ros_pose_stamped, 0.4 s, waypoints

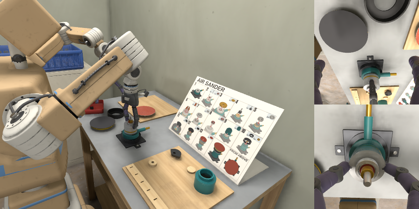R 391 -35 88, -1 0 -100, -2 -100 0, 52, tips 0 -34 146, 0 34 147. L 381 156 136, 0 -34 -94, 100 -1 0, 126, tips 0 75 146, 0 -74 147. Base. Camera 39 -721 524, 53 74 -41, 83 -56 5
right_pose: {position: {x: 0.3907, y: -0.0352, z: 0.0881}, orientation: {x: -1.000, y: 0.009, z: 0.006, w: 0.002}}
right_gripper: {position: 0.0516}
right_thumb: {thumb_x: 0.0000, thumb_y: -0.0337, thumb_z: 0.1459}
right_index: {index_x: 0.0000, index_y: 0.0345, index_z: 0.1466}
left_pose: {position: {x: 0.3810, y: 0.1555, z: 0.1364}, orientation: {x: 0.700, y: 0.693, z: -0.123, w: 0.125}}
left_gripper: {position: 0.1261}
left_thumb: {thumb_x: 0.0000, thumb_y: 0.0746, thumb_z: 0.1459}
left_index: {index_x: 0.0000, index_y: -0.0743, index_z: 0.1466}
base: {forward: 0.0000, left: 0.0000, turn_left: 0.000}

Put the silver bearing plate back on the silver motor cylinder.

right_pose: {position: {x: 0.3908, y: -0.0350, z: 0.0876}, orientation: {x: -1.000, y: 0.009, z: 0.006, w: 0.001}}
right_gripper: {position: 0.0611}
right_thumb: {thumb_x: 0.0000, thumb_y: -0.0398, thumb_z: 0.1458}
right_index: {index_x: 0.0000, index_y: 0.0404, index_z: 0.1466}
left_pose: {position: {x: 0.3811, y: 0.1554, z: 0.1364}, orientation: {x: 0.700, y: 0.693, z: -0.123, w: 0.124}}
left_thumb: {thumb_x: 0.0000, thumb_y: 0.0749, thumb_z: 0.1459}
left_index: {index_x: 0.0000, index_y: -0.0742, index_z: 0.1467}
base: {forward: 0.0001, left: 0.0001, turn_left: 0.000}
